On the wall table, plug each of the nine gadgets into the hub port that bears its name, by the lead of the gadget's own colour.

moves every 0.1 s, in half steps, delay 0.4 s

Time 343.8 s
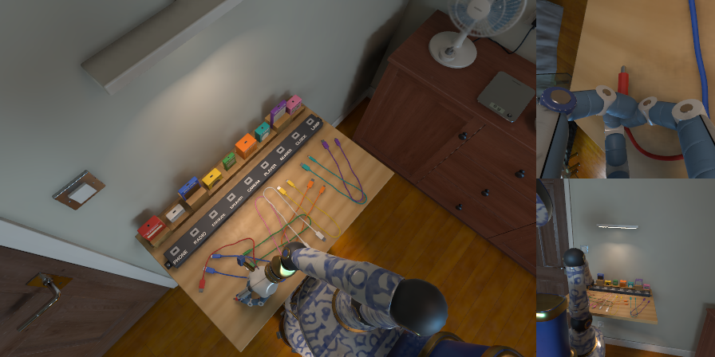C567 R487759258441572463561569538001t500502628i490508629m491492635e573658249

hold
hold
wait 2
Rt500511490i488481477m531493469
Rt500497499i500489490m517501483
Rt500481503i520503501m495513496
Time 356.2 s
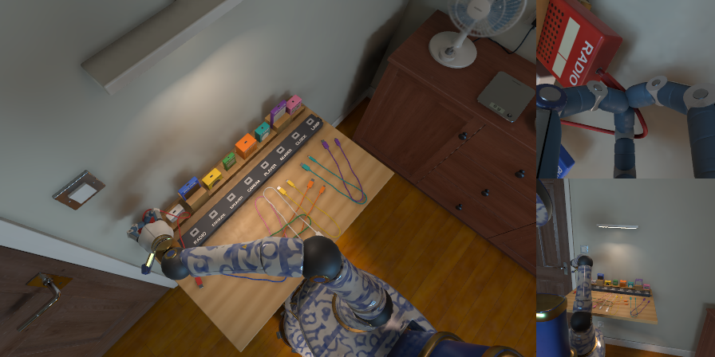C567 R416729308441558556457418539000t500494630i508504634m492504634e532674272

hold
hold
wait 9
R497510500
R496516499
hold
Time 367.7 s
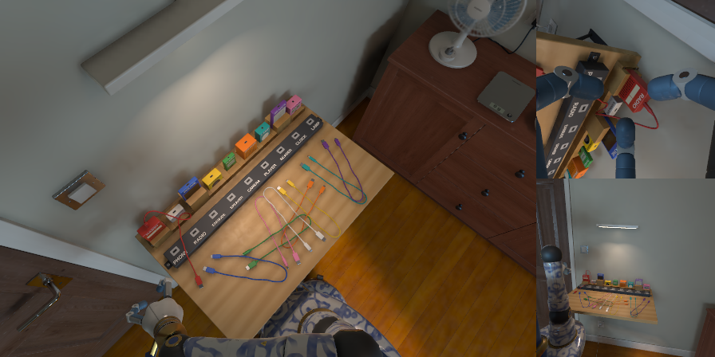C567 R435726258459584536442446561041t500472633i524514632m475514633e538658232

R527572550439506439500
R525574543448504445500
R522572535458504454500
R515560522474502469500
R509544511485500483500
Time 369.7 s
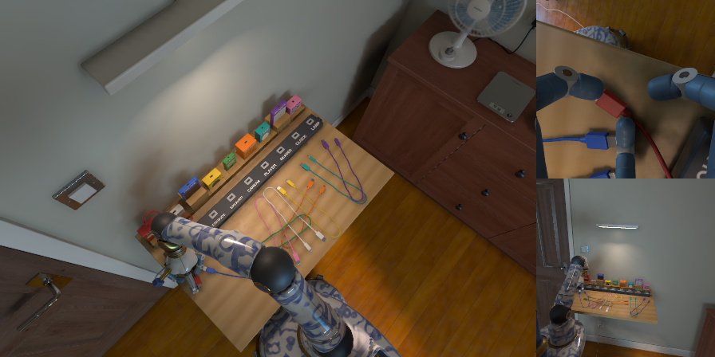C567 R447762270512587453452547574040t500472633i524514632m476514633e508679268

R503480503
R487466496501500496500
R469462504504500484500
R461470515506498473500
R471484513505498477500
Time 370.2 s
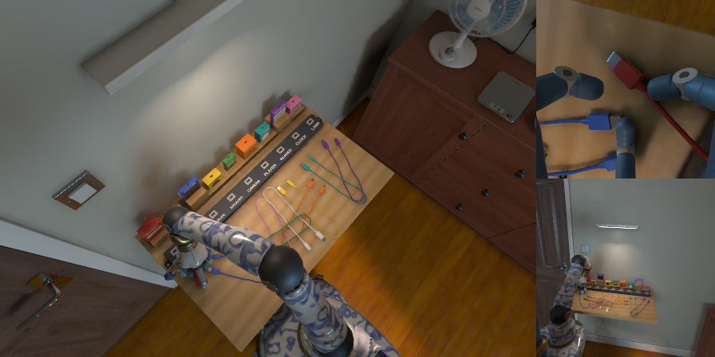C567 R454761274512587453452546574040t500472633i524514632m476514633e513676267

hold
hold
hold
R505522483493492496500t500503500i498499501m503498500
R515540467484486493500t500506500i496498501m505497500
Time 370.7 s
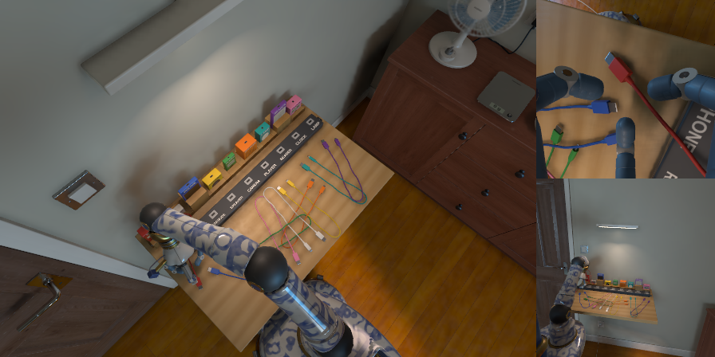C567 R447754276525587456458550576040t500472633i524514632m476514633e503682268

R512538473487488493500i496497500e490518516
R507524490494496497500t500504500i495497500m505497500
R501518499t500503500i495497500m505497500
R500516500m505497500
R499514501t500503500i495497500m505497500
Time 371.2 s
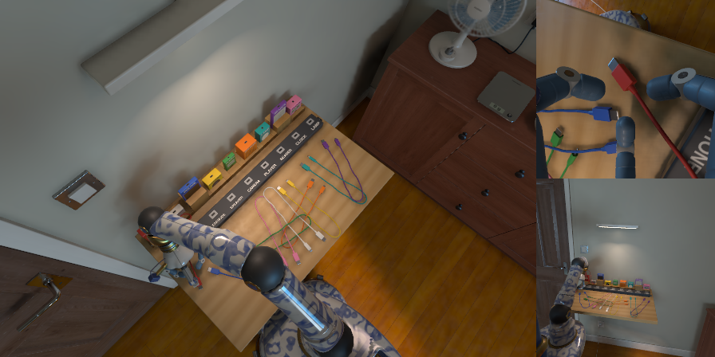C567 R449759271530583453456556570034t500475633i522513633m479512633e502685270

R500512503t500503500i495497500m505497500
R500510503t500504500i495497500m505497500
R500508503t500504500i495498500m505498500
R497508503t500504500i495499500m505498500
R497508503t500505500i495499500m505499500
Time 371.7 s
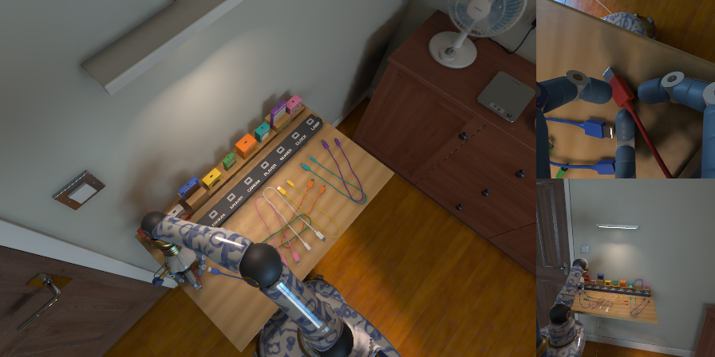C567 R450764271531582452455557569021t500480633i516509633m485508633e501686271

Rt500505500i494500500m506499500
R500508503t500503498i494500497m506500497
R500508503m506500496
Rt500503498i492500496m507499496
hold
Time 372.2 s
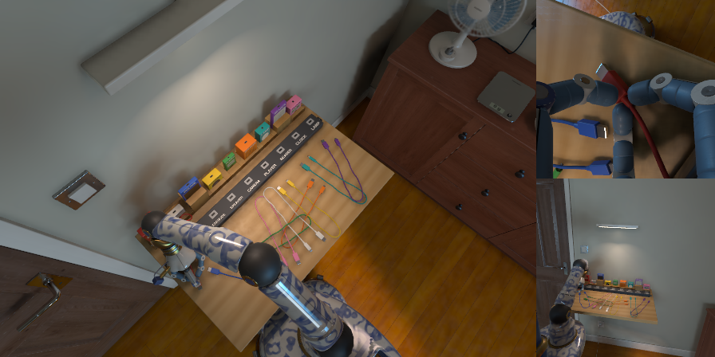C567 R449765272531582452455557569008t500486633i512503633m490502633e500687272

Rt500504499i492500497m508500496
R500498500i492500496m509500495
R500486500t500504499i492499496m509499495
R500472500t500504498i491498495m510498494
R500460500t500504498i490497494m510497493
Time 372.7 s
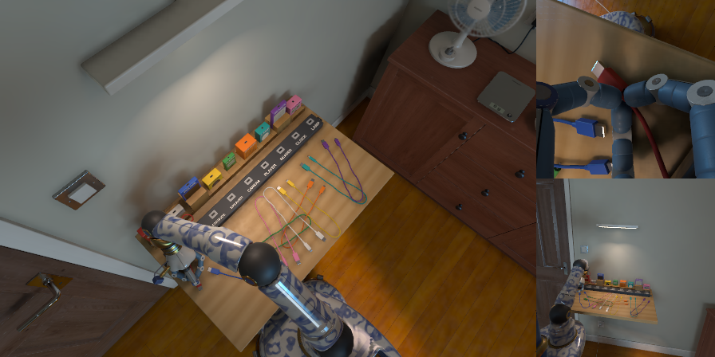C567 R449765272531582452455557569003t500489631i509501632m492501632e500687272

R500456500t500504498i489496493m511496492
R500456500t500505497i488496492m512496491
R500472500i488495491m513495491
R500488500t500506496i487495490m514495490
Ri486494490m515494489
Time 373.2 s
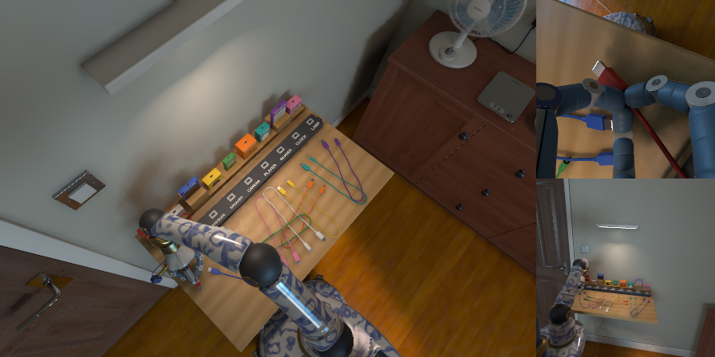C567 R449759272531582452455557569001t500491631i509503633m492502633e501685270

Rt500507495i485494489
R501498501501500501500i485494488m516493487
R502482504510500510500t500508495i484493488m517493487
R503464511523500519500t500509494i483493487m517493486
R505456521542500537500i483493486m518492485
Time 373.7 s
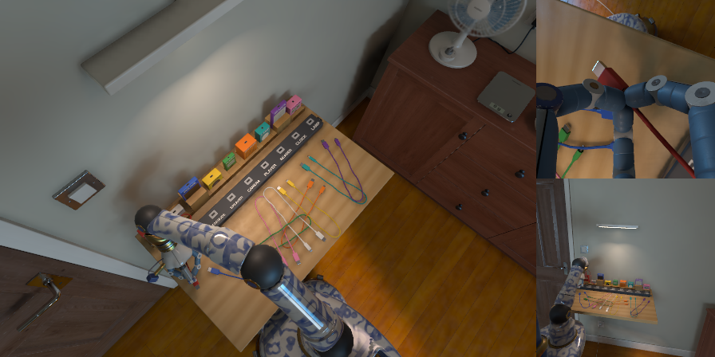C567 R449754272531582452455557569001t500491631i509502633m492502633e502685270

R506458531558498550500t500510493i482492485m519492484
R508460535568496556500i481492484m520491483
R505466538569494558500t500511492i481491483
R505472544571492556500i480491482m521490482
R505478549571490554500t500512491m522490480
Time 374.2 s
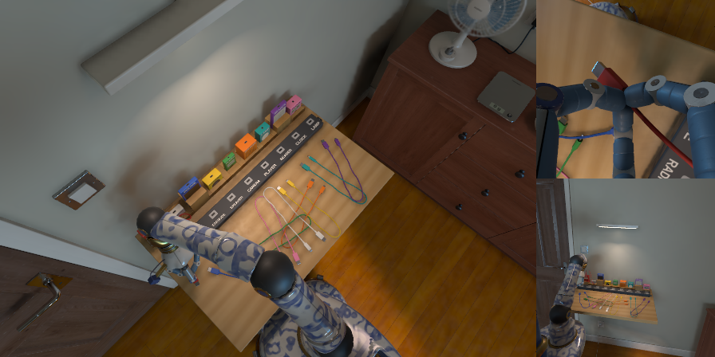C567 R449749275518592466448538577001t500492631i508502633m492502633e510675263

R503482555569488547500i479490481
R503484561566486541500i478490480m523489479
R500490552550488531500t500513490i478490479m523489478
R498498534530490518500t500514489i477489478m524489477
R496504530519492509500i477489477m524488476
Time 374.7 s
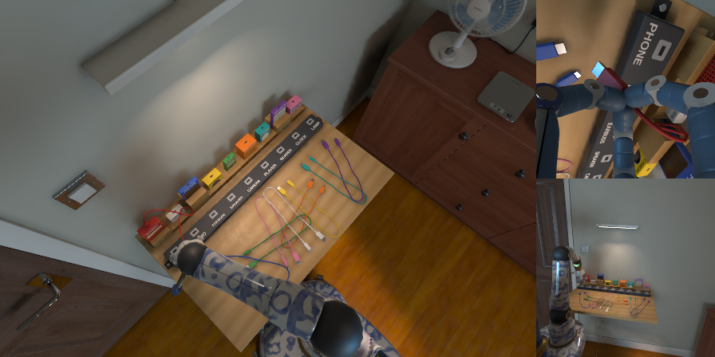C567 R449740290466589531445454570000t500492631i508502634m492502634e541658234

R496504530517494508500t500515488i476489476m525488475
R498504528517494508500i476488475
R495508526513494507500i475488475m526487474
R492516526507496504500t500516487i475488473m526487473
R491516521504498501500i474488473m527487472
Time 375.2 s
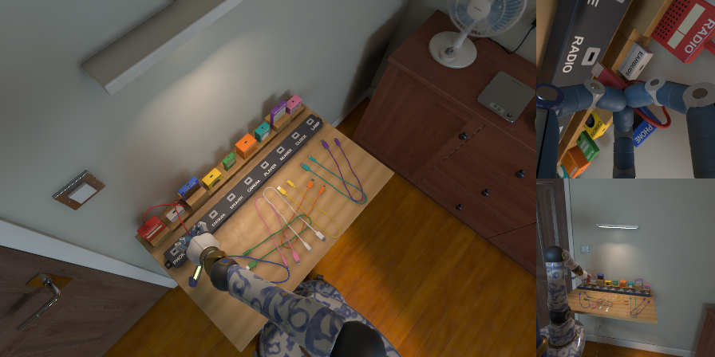C567 R448738302446565553451424544000t500492631i508502634m492502634e543658232

R495508511t500517486i474487472m527487471
Ri473487470m528486470
Rt500518485m528486469
hold
hold
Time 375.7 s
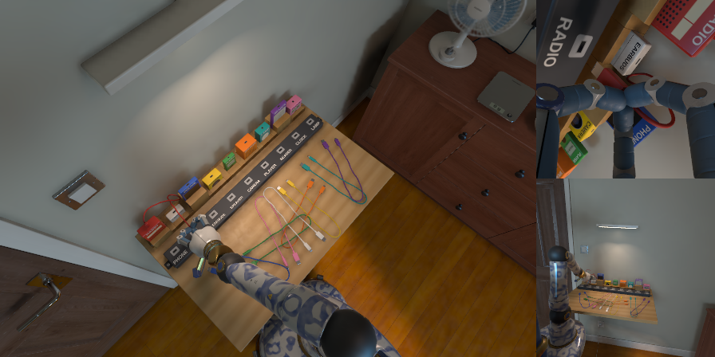C567 R447741308442559556453419536000t500492631i508502634m492502634e540658236

hold
hold
hold
hold
hold
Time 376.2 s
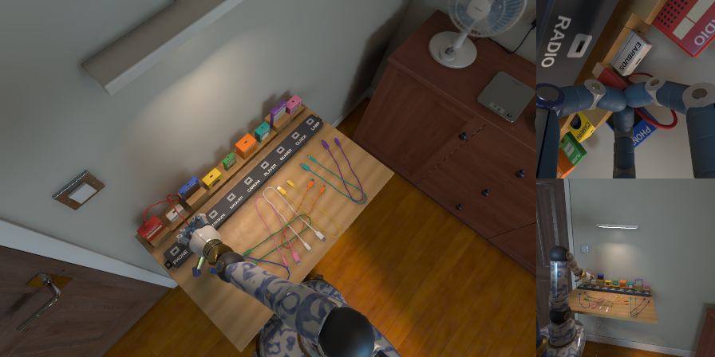C567 R447741308442558557453419535000t500493631i508502634m492502634e540658237

hold
R500506497497494503500
R500516494493490504500
R504522493492488503500
R504522493494490500500
R503520497
R499514501e501502523
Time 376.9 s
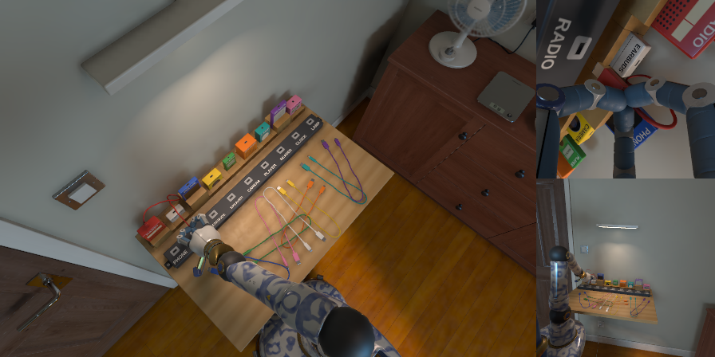C567 R446742307439558553453419535000t500493631i508502634m492502634e540659237

R497508506e502504521
R499504510
R494504506
R497504506
R500506503
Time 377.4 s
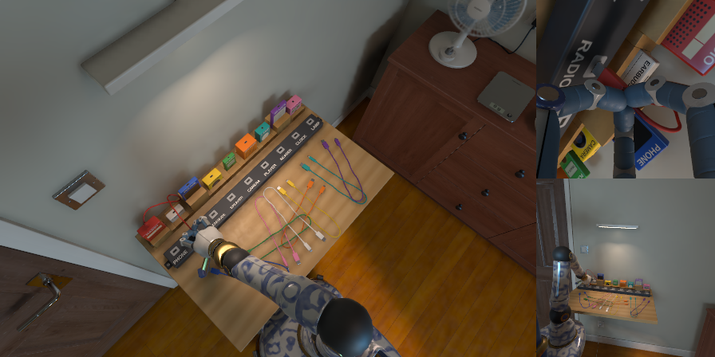C567 R447747307437560549452420535000t500493631i508502634m492502634e540659241

R500508500
R500512497
hold
R500508500i472486469m529485469
hold
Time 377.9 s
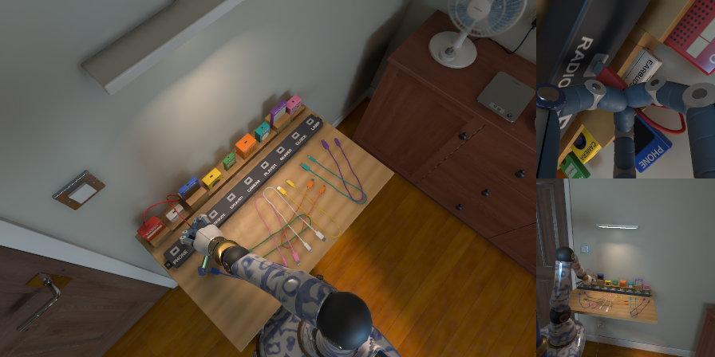C567 R446748308437560549452420535000t500493631i508503634m492503634e540659244

hold
R497512500e502504518
R496518499e501504528
R497524500
R499526499
hold
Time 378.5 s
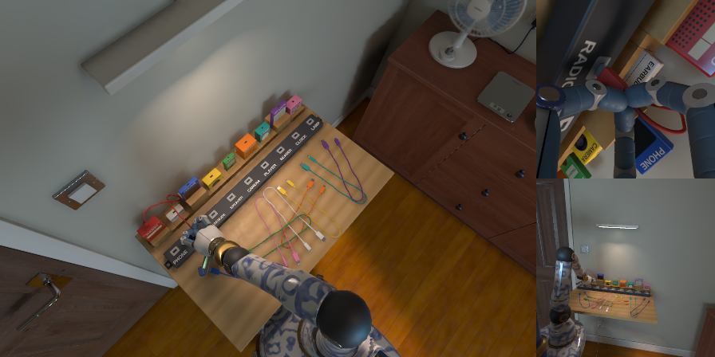C567 R446749308436559549452420535000t500493631i508503634m492503634e540660245

R499518501
hold
Rt500516485
R499514501
R499506501
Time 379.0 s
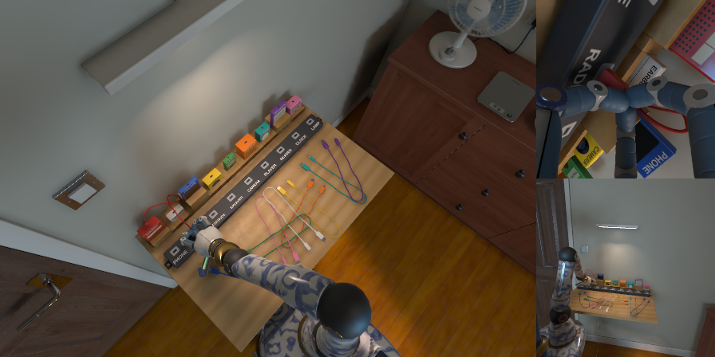C567 R446750308436559550452419534000t500495631i508504634m493505634e540660248

R499496501
R500494500
Rm529484468
Rt500518484
hold
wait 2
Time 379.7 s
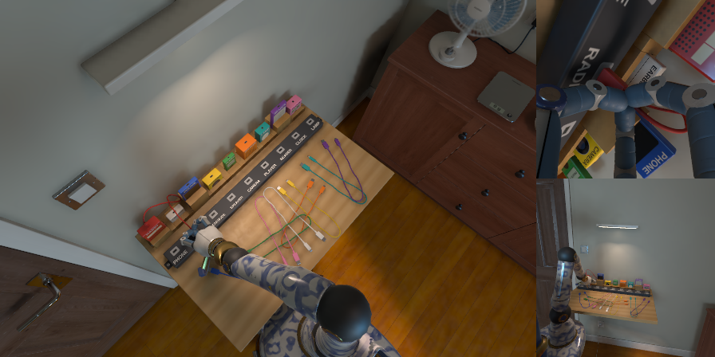C567 R446750308437560549452420535000t500493632i508503635m493503634e540660246

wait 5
Rt500516486i474487473m526486473
Rt500513489i477489478m523487478
hold
hold
R499500501i476489477m524487477e504502510
Rt500514488i476489476m524487476e510504518
R499500501499500501500t500515487i475488474m525486474e516504524
Rt500517485i473487471m527485471e519506529
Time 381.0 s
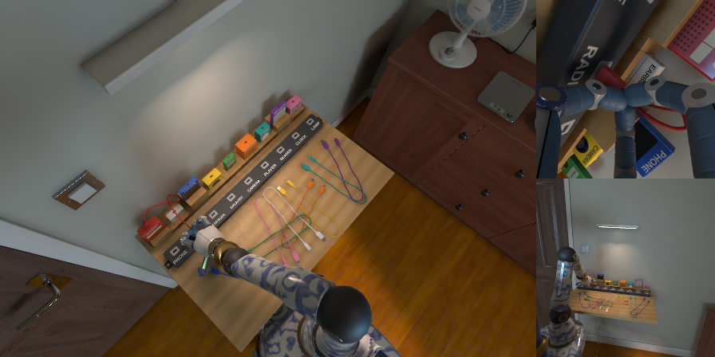C567 R446749308437560549452420535000t500493632i508502635m493503634e540660246

Rt500518484i472486469m528484469e523508536
Ri471486468m529484468e526510542
Re529514550
R499498501e535520561
Re540530574
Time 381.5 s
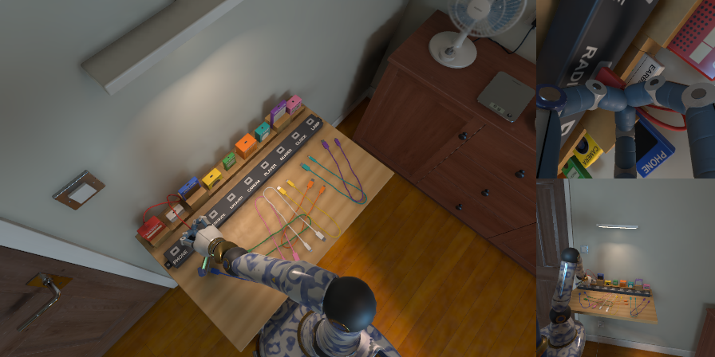C567 R446750308437560549452420536000t500493632i508502635m493503634e544661252

Rt500517485i473487470m527485470e537532571
Rt500506493i485494483m514493483
R499500499t500489499i505506494m494505495
R499502499t500480501i516512498m483511498
R507496496t500478502i518514499m480513499
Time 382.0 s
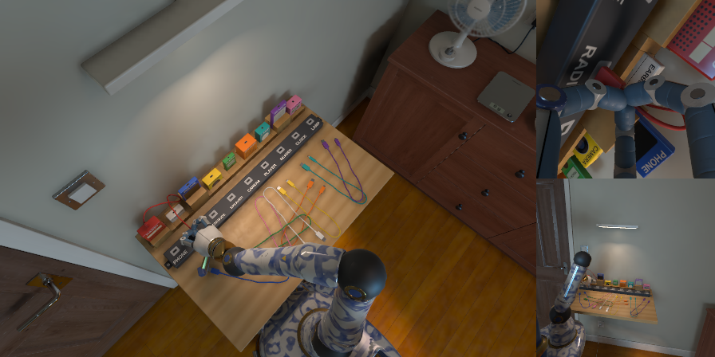C567 R446750308437560549452420536000t500493632i508502635m493503635e553667267

R529482487t500487502m483511502
R549476478487506505500i506504501m493504501e548480444
R566478477459518514500m499501501e575490453
R572480483433530521500e603518491
R568482487421538524500m501499500e618552541
